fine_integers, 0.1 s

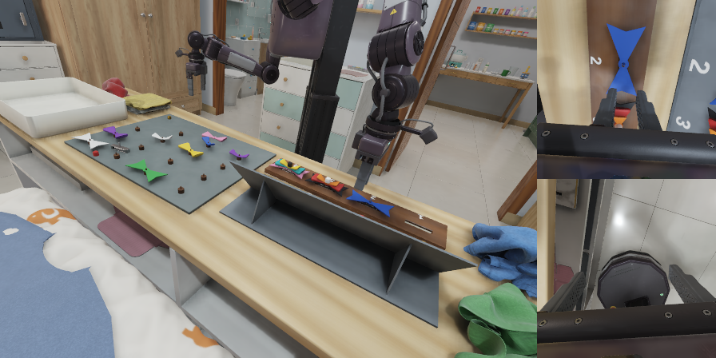R 441 -110 835, 0 0 -100, -26 -96 0, 110. L -90 630 858, 0 1 -100, 59 81 0, 25. Base. Camera 184 1130 1157, -9 -84 -53, -99 3 12
44099,-11039,83543,31126,-4166,-19,11000,-8988,62964,85823,-9660,-29862,-84,2525,0,0,0

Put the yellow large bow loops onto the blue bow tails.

44188,-11024,83527,31128,-4166,-29,11000,-3941,60789,85840,-9988,-29768,-67,2525,3,-29,0
